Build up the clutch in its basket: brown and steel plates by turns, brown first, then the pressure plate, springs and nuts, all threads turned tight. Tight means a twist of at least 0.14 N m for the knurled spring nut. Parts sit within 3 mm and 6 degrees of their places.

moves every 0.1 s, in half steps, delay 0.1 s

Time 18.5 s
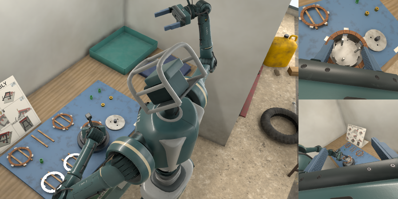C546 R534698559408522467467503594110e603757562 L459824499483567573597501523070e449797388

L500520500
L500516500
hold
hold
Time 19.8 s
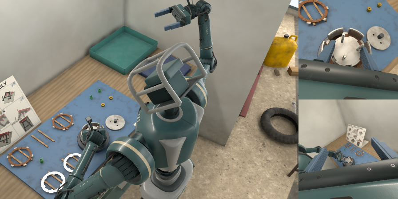C546 R534698559408522467467503594110e603757562 L460829498483567572597501522063e450798387

L500416500e478478515
L496408493499498498500
L480440467496490498500
L465488437494482499500
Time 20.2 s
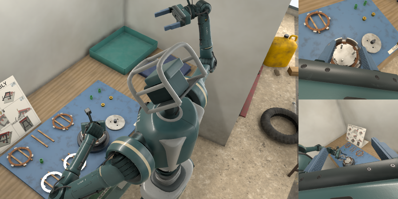C546 R534698559408522467467503594110e603757562 L459812498482567572597500524060e446794389

L455530419493474497500
L454554418492470496500
L453568416492468496500
L454570418492470496500
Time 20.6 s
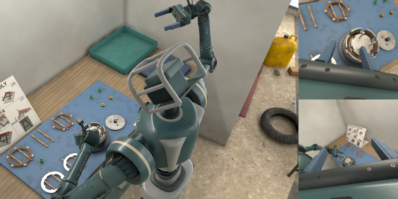C546 R534698559408522467467503594110e603757562 L450819481471571564591500542060e447790376

L457566423493472497500
L464558433495476496500
L472546449495480496500
L480532463496486498500
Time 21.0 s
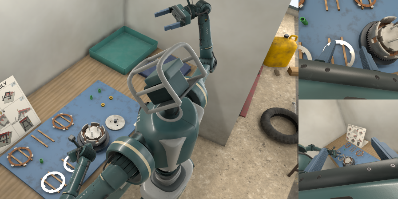C546 R534698559408522467467503594110e603757562 L441832466461574554581499558060e452788363

L489516481e511502488
L496506493
hold
hold
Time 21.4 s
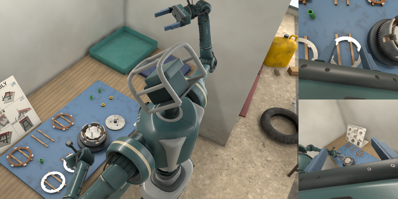C546 R534698559408522467467503594110e603757562 L439835462459575552579500562060e454787360

hold
hold
L502514499498498501500
L505528497497496499500
L505540497
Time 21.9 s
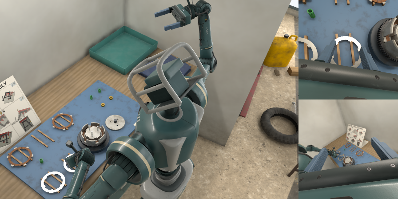C546 R534698559408522467467503594110e603757562 L439837462459575551578500563060e454788360

L503542498
L502538499
L503526501
L502514499
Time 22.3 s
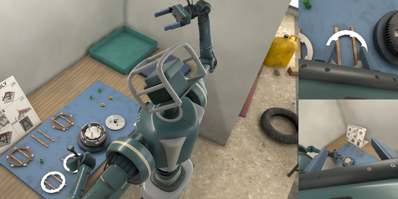C546 R534698559408522467467503594110e603757562 L440845462459576550578500563060e456791361

L500504500
hold
hold
L500500500500500500510
hold
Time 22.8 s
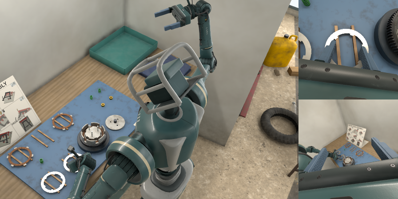C546 R534698559408522467467503594110e603757562 L440846462459576550578500563060e456791361

hold
hold
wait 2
L500478500
L500454500500502500500
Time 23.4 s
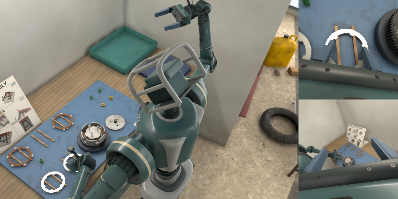C546 R534698559408522467467503594110e603757562 L440846461459576550578500563067e456792361

L501430504500504500500
L506416513500506500500
L516418535500508500500
L529426557500508500500
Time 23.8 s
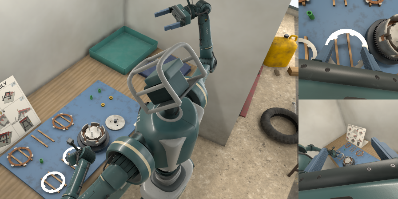C546 R534698559408522467467503594110e603757562 L441830463460576552579500561067e453787361

L538440573500508500500
L542450583501508502500
L544466586501508502500
L544478586500508500500
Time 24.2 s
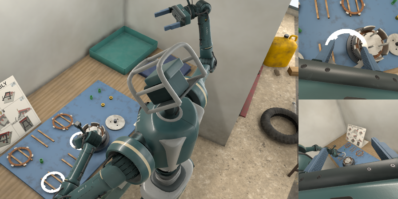C546 R534698559408522467467503594110e603757562 L449819479463576554583500556067e448792377

L539490580500506500500e508528594
L534498569502504499500e514524578
L528502551502504499500
L519502535
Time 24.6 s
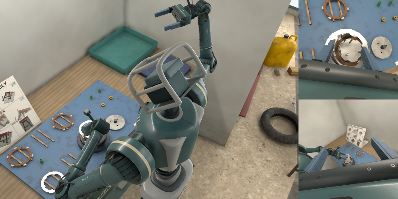C546 R534699559408522467467504594110e603757562 L457817495466576556585500553067e449798397

L510500518
L503500505
hold
hold
L501512502
